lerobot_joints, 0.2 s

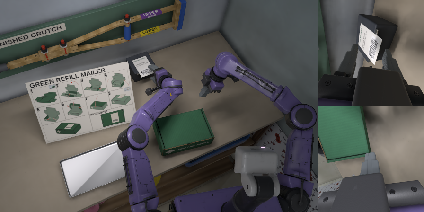R joints 118 24 70 71 -21 -98 -23, 577 -74 981, -3 28 -96, 100 9 0, 0. L joints 103 9 62 61 -111 -69 19, 778 110 907, 83 26 -50, -48 -15 -87, 53. Torso joints 625. Base. Camera -110 333 2110, 50 -15 -85, -19 -98 7
{"right_j1.pos": 117.8, "right_j2.pos": 24.0, "right_j3.pos": 70.3, "right_j4.pos": 70.9, "right_j5.pos": -20.9, "right_j6.pos": -98.3, "right_j7.pos": -23.2, "right_grip.pos": 0, "left_j1.pos": 102.6, "left_j2.pos": 9.3, "left_j3.pos": 61.9, "left_j4.pos": 60.7, "left_j5.pos": -110.8, "left_j6.pos": -68.6, "left_j7.pos": 19.3, "left_grip.pos": 56, "t1.pos": 624.9, "forward.pos": 0.0, "left.pos": 0.0, "turn_left.pos": 0.0}

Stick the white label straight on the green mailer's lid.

{"right_j1.pos": 117.7, "right_j2.pos": 24.0, "right_j3.pos": 70.3, "right_j4.pos": 70.8, "right_j5.pos": -20.9, "right_j6.pos": -98.3, "right_j7.pos": -23.2, "right_grip.pos": 0, "left_j1.pos": 100.4, "left_j2.pos": 7.4, "left_j3.pos": 61.4, "left_j4.pos": 55.3, "left_j5.pos": -111.5, "left_j6.pos": -65.2, "left_j7.pos": 16.7, "left_grip.pos": 56, "t1.pos": 625.0, "forward.pos": 0.0, "left.pos": 0.0, "turn_left.pos": 0.0}
